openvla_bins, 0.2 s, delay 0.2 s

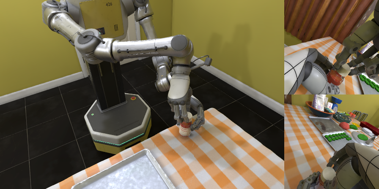R 160 75 680, 27 80 53, -46 59 -66, 30, tips 14 25 134, 27 72 135, 7 71 135, -11 47 60. L 169 113 715, -41 83 -38, -87 -24 42, 35, tips 14 -25 134, 24 -76 135, 6 -77 135, -11 -74 131. Camera 598, -7 -78 -62

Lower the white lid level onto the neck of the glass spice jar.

129 128 128 129 142 140 39 127 115 134 129 137 131 128 132 130 128 128 128 128 128 128 128 128 128 51 128 128 128 128 128 128 128 129 127 128 128 128
